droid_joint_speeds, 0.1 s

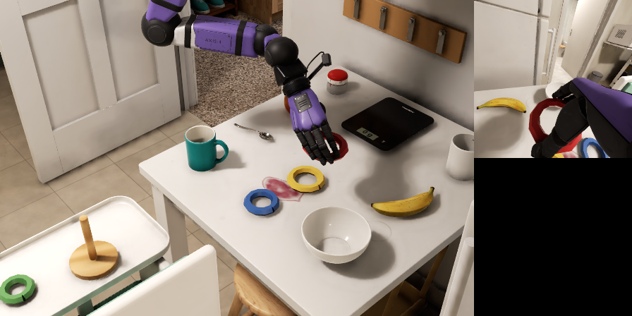R joints 38 -30 122 52 -43 35, 116 -302 162, 38 -27 -89, -46 -89 8, 93, tips 15 -12 120, 21 95 122, 4 103 123, -12 103 119, -28 94 102. Torso joints 559. Base. Camera -572 -1203 1001, 35 71 -62, 88 -46 -3

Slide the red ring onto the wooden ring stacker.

[0.81, 0.05, -0.01, -0.08, -0.05, -0.11, 0.13, 0.000, 0.000, 0.000, 0.000, 0.000, 0.000, 0.000, 0.000, 0.000, 0.000, 0.000, 0.000, 0.000, 0.000, 0.000, 0.000, 0.000, 0.000, 0.00]
